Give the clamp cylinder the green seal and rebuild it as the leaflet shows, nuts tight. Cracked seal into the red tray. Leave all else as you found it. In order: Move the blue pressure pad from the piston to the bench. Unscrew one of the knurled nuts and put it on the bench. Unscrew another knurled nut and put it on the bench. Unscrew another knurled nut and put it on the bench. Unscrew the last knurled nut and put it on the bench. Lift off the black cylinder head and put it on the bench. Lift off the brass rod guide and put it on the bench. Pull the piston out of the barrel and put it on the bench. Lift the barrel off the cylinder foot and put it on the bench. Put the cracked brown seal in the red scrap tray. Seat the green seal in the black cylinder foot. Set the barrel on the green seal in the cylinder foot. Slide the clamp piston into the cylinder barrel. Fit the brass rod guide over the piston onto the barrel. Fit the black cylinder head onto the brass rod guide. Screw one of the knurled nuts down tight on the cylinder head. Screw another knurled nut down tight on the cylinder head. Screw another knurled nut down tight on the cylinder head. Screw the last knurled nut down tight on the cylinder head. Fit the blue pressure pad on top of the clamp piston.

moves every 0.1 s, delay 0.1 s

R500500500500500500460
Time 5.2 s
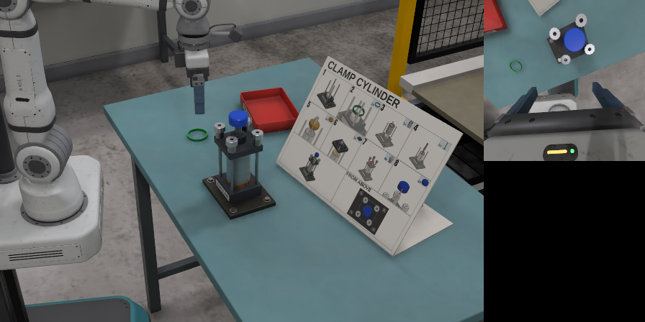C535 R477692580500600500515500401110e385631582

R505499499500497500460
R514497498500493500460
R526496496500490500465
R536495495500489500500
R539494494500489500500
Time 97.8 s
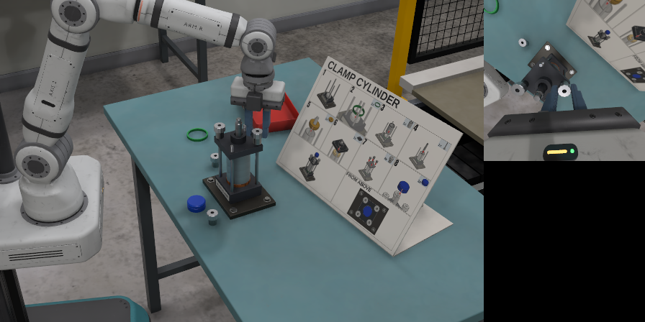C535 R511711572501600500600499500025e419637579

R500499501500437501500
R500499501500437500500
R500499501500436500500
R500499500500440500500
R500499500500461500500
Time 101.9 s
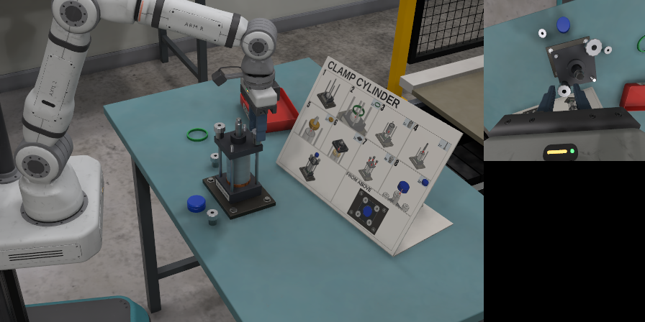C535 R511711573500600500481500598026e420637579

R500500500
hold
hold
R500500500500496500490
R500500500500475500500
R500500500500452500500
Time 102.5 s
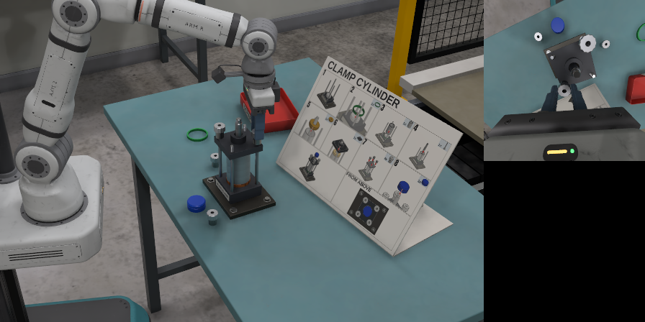C535 R511711573500600500470500595026e420637579

R500500500500439500500
R500500500500437500500
R500500500500437500500
R500500500500437500500
R500500500500436500500
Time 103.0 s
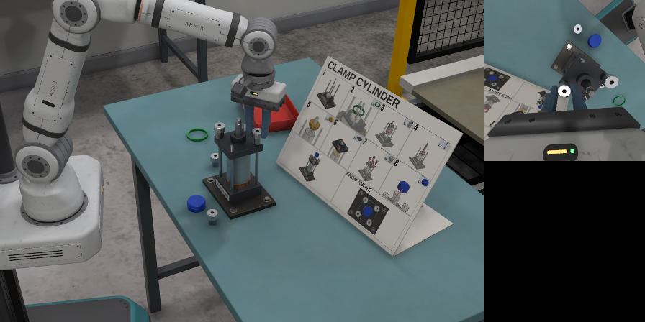C535 R511711573500600500402500518026e420637579

R500500500500436500500
R500500500500436500500
R500500500500437500500
R500500500500437500500
R500500500500437500500
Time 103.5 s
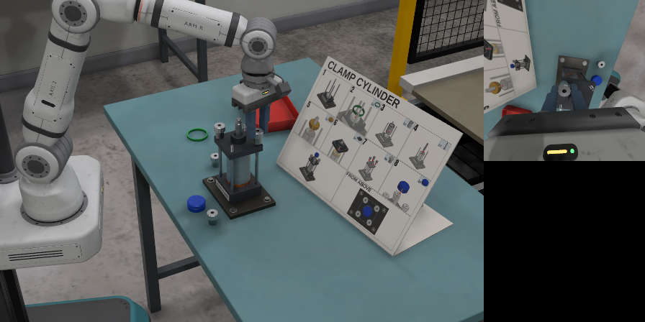C535 R511710573500600500440500420026e419637579

R500500500500436500500
R500500500500436500500
R500500500500436500500
R500500500500437500500
R500500500500437500500
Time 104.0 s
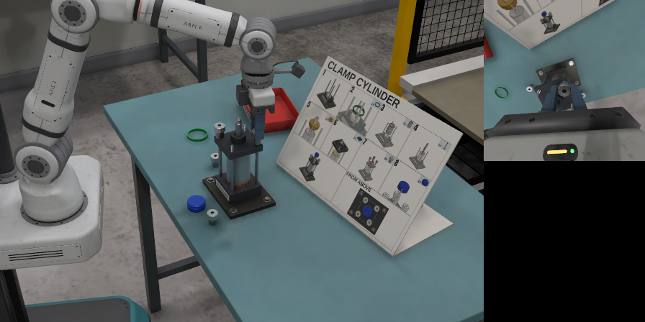C535 R511710573501600500545500411026e419637579

R500500500500436500500
R500500500500436500500
R500500500500436500500
R500500500500437500500
R500500500500437500500
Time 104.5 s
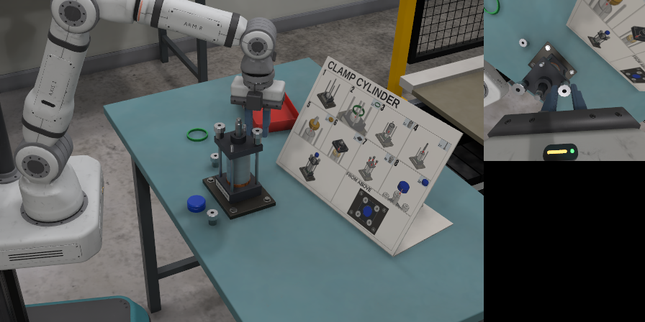C535 R511710573500600500600500500026e420637579

R500500500500437500500
R500500500500436500500
R500500500500436500500
R500500500500440500500
R500500500500461500500
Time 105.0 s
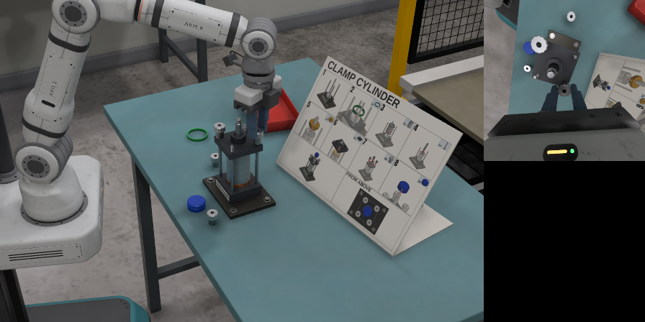C535 R511710573500600500538500592026e420637579

R500500500500484500500
hold
hold
R500500500500500500510
hold
hold
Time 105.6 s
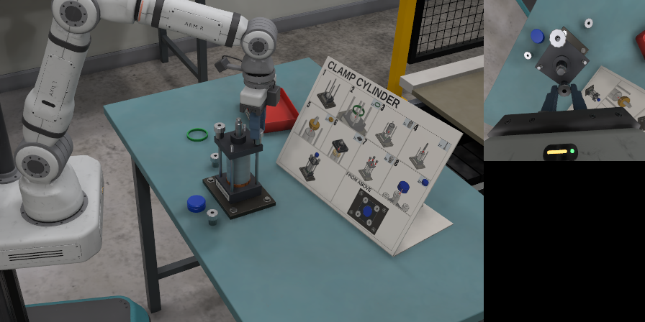C535 R511710573500600500533500594030e420637579

hold
R500500500500504500500
R500500500500525500500
R500500500500548500500
R500500500500561500500
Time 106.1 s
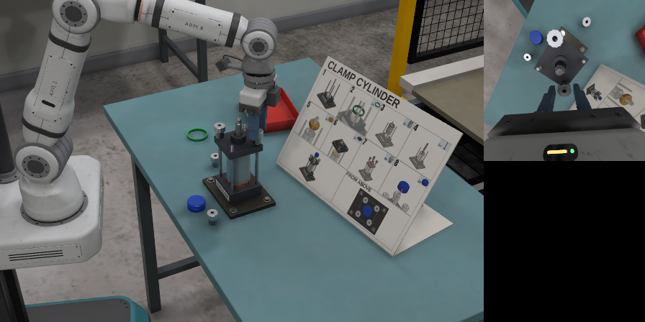C535 R511710573500600500553500585036e420637579

R500499500500563500500
R500499500500564500500
R499500500500564500500
R499500500500564500500
R500500500500564500500
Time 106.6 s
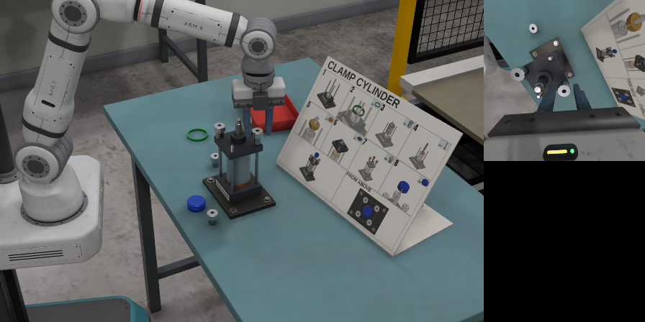C535 R511710573500600501600500491036e419637579

R500499500500564500500
R500500500500564501500
R500500500500564501500
R500500500500564500500
R500500500500564500500
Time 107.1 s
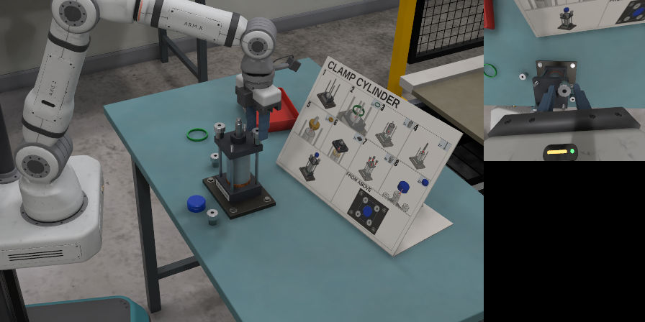C535 R511710573500600500536500407036e420637579

R500499500500560500478
R500500500500539500500
R500500500500516500500
hold
hold
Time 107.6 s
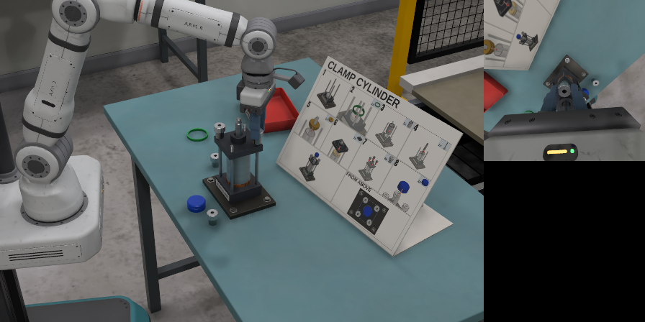C535 R511710573500600500469500405026e420637579

hold
R500499500500496500490
R500499500500475500500
R500499500500452500500
R500499500500439500500
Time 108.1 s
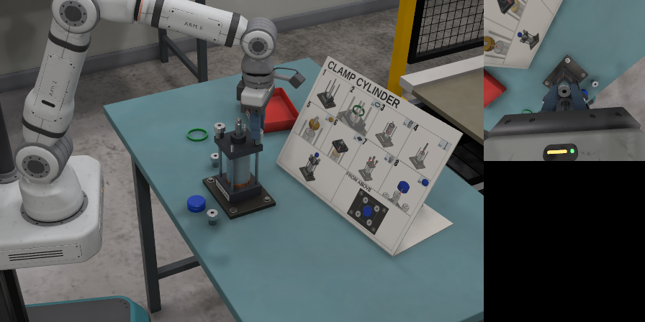C535 R511710573500600500501500400026e420637579

R500499500500437500500
R500499500500436500500
R500499500500436500500
R500499500500436500500
R500499500500436500500
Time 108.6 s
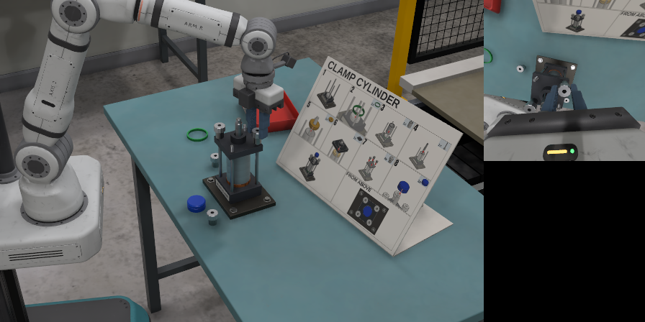C535 R511710573500600500584500446026e420637579

R500499500500436500500
R500499500500436500500
R500499500500436500500
R500499500500436500500
R500500500500436500500
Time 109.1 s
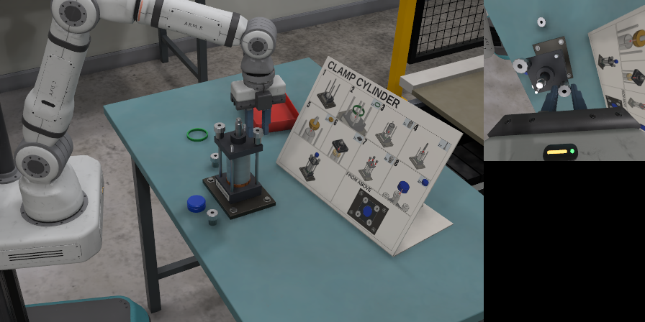C535 R511710573500600500585500552026e420637579

R500499500500440500500
R500496500500461500500
R500493500500484500500
R500494500500497500500
hold
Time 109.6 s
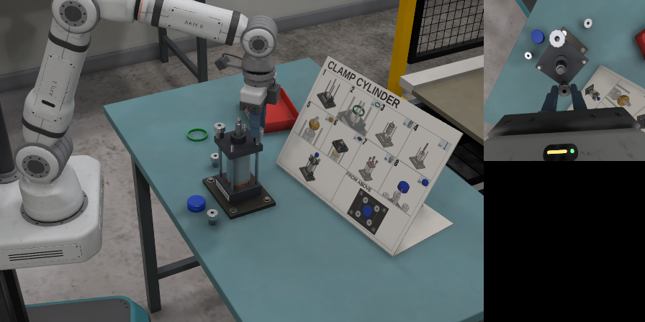C535 R511708573500600500533500594026e420637579

hold
hold
R499488500500503500500
R500477499500510500500
R500475494500526500500
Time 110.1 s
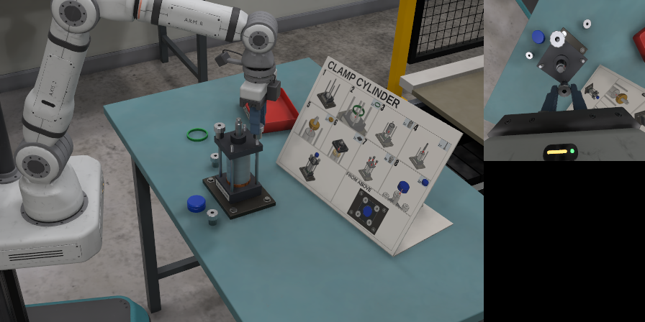C535 R511704573500600500538500592026e419636579

R502485486500542500500
R504506477500550500500
R504525470500552500500
R505540468500552500500
R505546469500553500500
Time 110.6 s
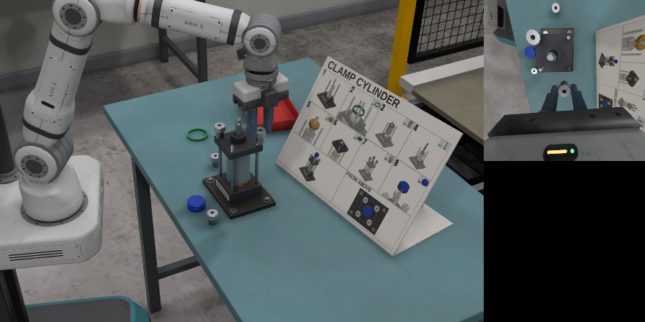C535 R513711560500600501596500526026e422638576

R504549472499553500500
R503551474499553500500
R502552479499552500500
R502552482500552500500
R502549488500552500500
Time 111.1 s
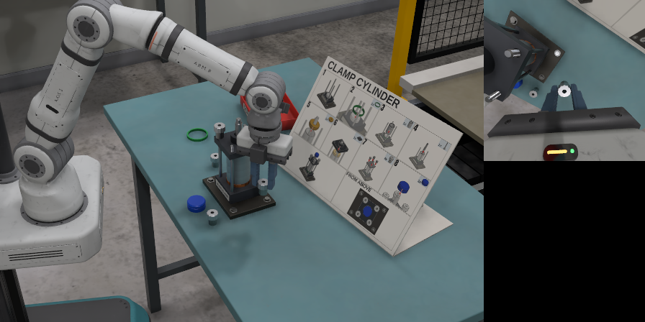C535 R515735549500600500585500447026e431642570

R501543493500550500500
R500532497499536500500
R500522499499519500500
R500512500500507499500
hold
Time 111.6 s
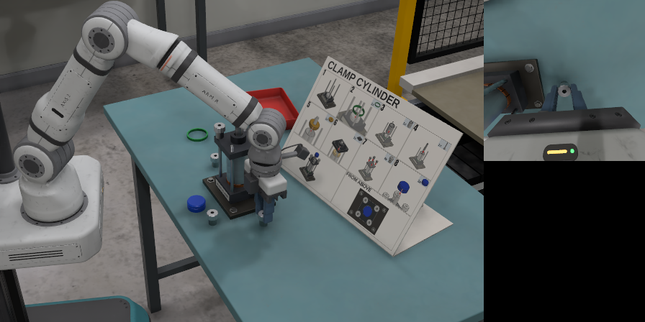C535 R515750547500600500546500411026e437646568

hold
hold
R500500500500500500512
hold
hold
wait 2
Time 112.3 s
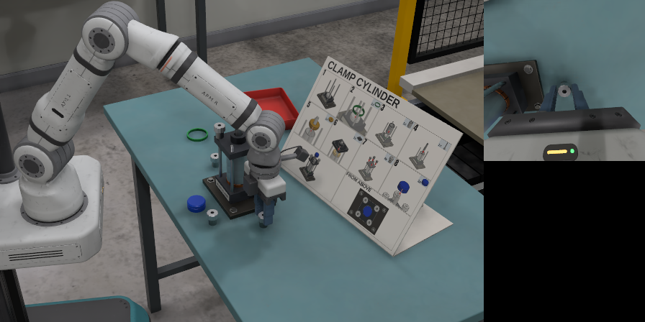C535 R515751547500600500546500411038e437646568

hold
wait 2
R500488500500501500500
R500475500500507500500
R499461501500527500500
R497454503500547501500
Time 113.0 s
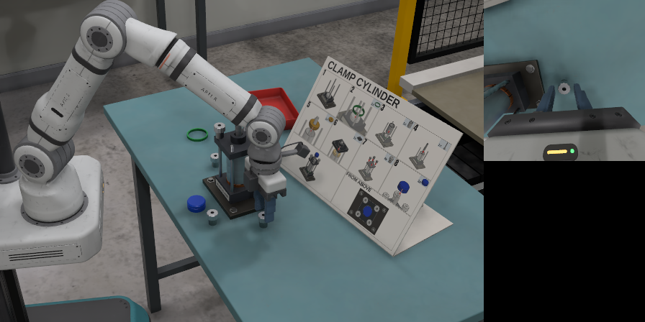C535 R515744547501600500539500408038e433644569

R496449506500559500500
R493449509500561500500
R490451512501562500500
R488452516501562500500
R484455520500562500500
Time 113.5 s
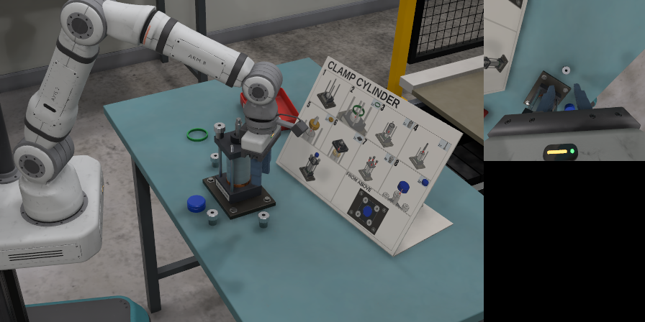C535 R512719551501600500442500419038e422638573

R481457524500561500500
R478462528501561500500
R476467532501562500500
R473474536501562501500
R472482537500562501500
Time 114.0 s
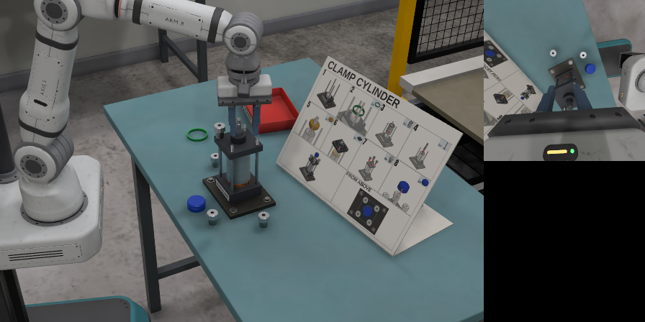C535 R501700565501600500401501512038e407633579

R473498534500562500500
R476513530500561500500
R484526520501556500500
R492532510501548500500
R498530503501530500500
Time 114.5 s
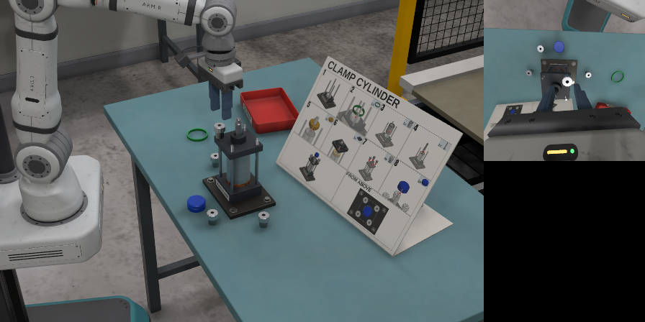C535 R489706579500600500466500594038e398631582

R500522501500513500476
R500511500
R500504500
hold
hold
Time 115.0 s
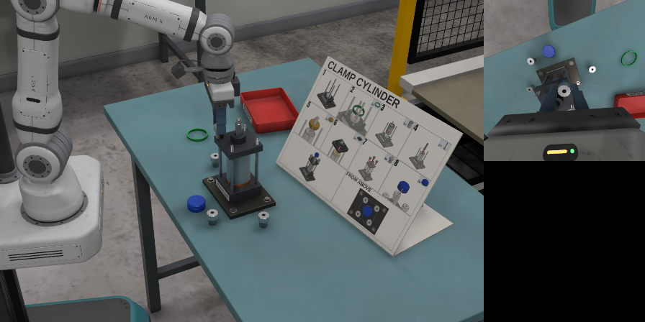C535 R489712579500600500477500597026e399632582

hold
hold
hold
R500500500500475500500
R500500500500450500500
R500500500500437500500
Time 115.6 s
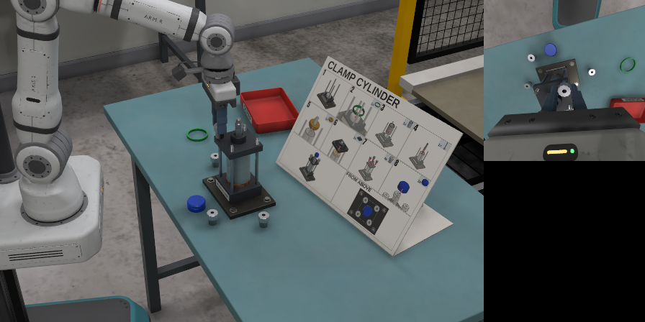C535 R489712579500600500438500579025e399632582

R500500500500436500500
R500500500500436500500
R500500500500436500500
R500500500500436500500
R500500500500437500500
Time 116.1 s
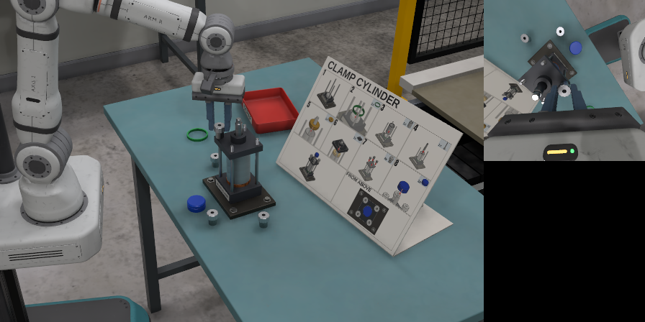C535 R489712579500600500400500491025e399632582

R500500500500437500500
R500500500500436501500
R500500500500436500500
R500500500500437500500
R500500500500437500500
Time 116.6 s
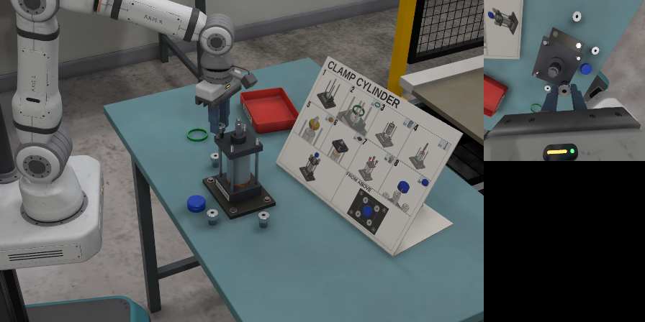C535 R489712579500600500464500407025e399632582

R500500500500436500500
R500500500500436500500
R500500500500436500500
R500500500500437500500
R500500500500437500500
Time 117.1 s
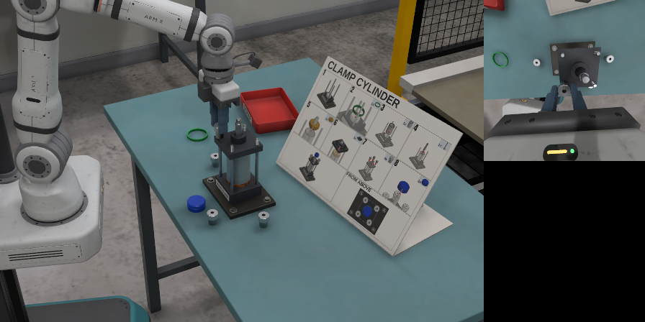C535 R489711579500600500567500426025e399632582

R500500500500437500500
R500500500500436500500
R500500500500436500500
R500500500500436500500
R500500500500437500500
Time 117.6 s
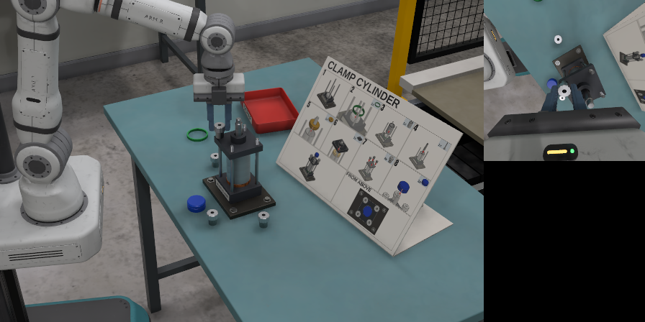C535 R489711579500600500596500527025e399632582

R500500500500437500500
R500500500500436500500
R500500500500440500500
R500500500500461500500
R500500500500484500500
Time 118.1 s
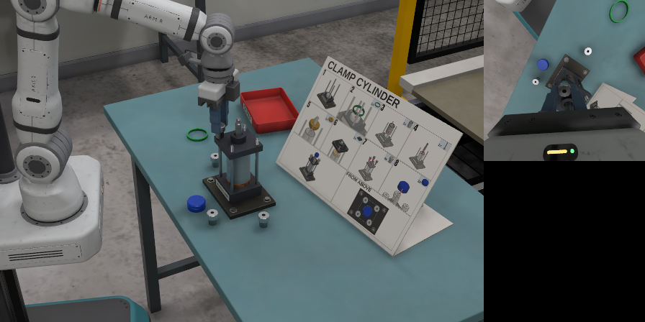C535 R489711579500600500529500596025e399632582

hold
hold
R500500500500500500510
hold
hold
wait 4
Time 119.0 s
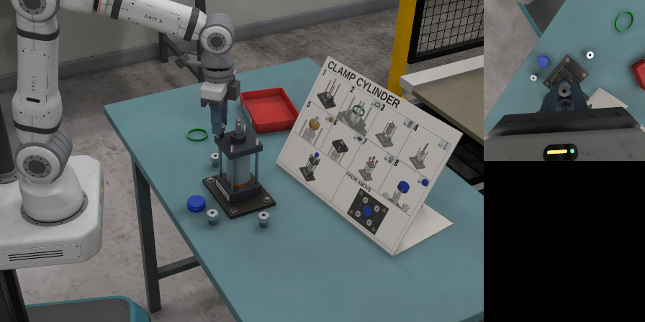C535 R489711579500600500528500596036e399632582

hold
R500499500500504500500
R500499500500525500500
R500500500500547500500
R500500500500560500500
R500500500500563500500
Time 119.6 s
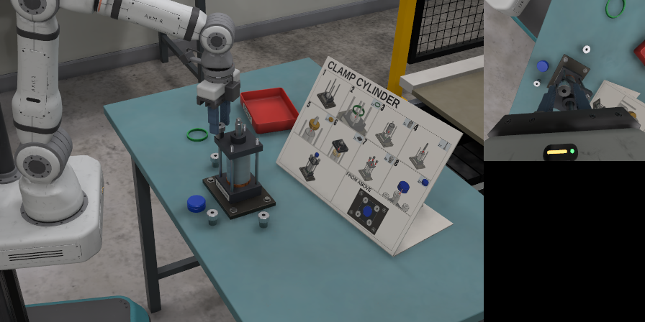C535 R489711579500600500573500568035e399632582

R500500500500564500500
R499500500500564500500
R500500500500564500500
R500500500500563500500
R500500500500563500500
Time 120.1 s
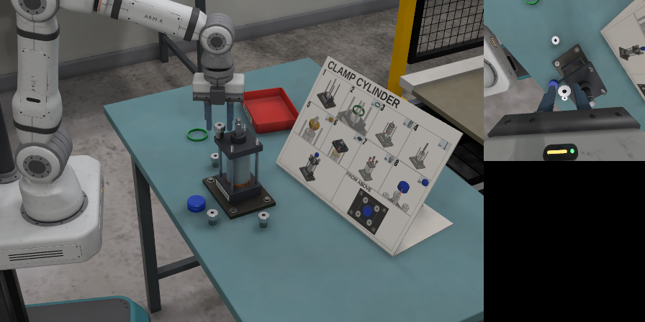C535 R489711579500600500597500475035e399632582

R500500500500563500500
R500499500500564500500
R500500500500564500500
R500500500500563500500
R500500500500563500500
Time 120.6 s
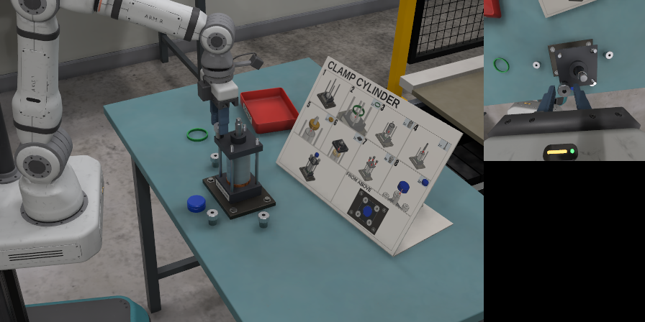C535 R489711579500600500521500402035e399632582

R500499500500563500500
R500500500500564500500
R500500500500564500500
R500500500500564500500
R500500500500563500500
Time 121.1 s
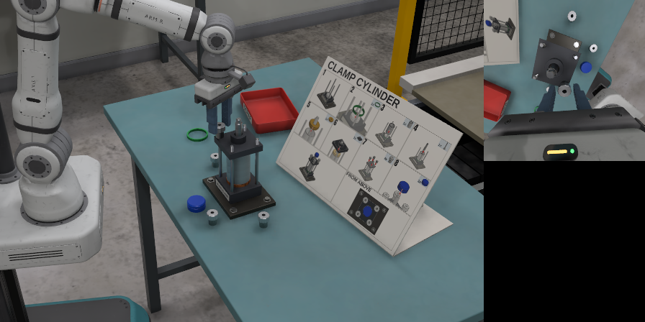C535 R489711579500600500422500438035e399632582

R499500500500563500500
R500500500500563500500
R500499500500564499500
R500500500500564499500
R499500500500563500500
